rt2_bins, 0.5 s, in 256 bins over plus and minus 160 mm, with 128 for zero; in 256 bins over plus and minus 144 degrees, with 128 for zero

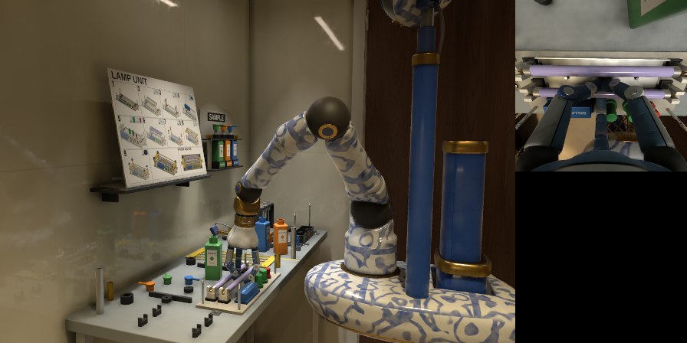R 409 113 38, 12 2 -99, -49 -87 -7, 8, tips 0 -6 146, 6 4 146, -20 12 146. Base. Camera -36 1140 430, 35 -93 -8, -94 -35 0

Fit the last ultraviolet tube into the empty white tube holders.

0 126 128 129 128 128 128 190 128 102 132 153 142 135 116 134 133 128 128 128
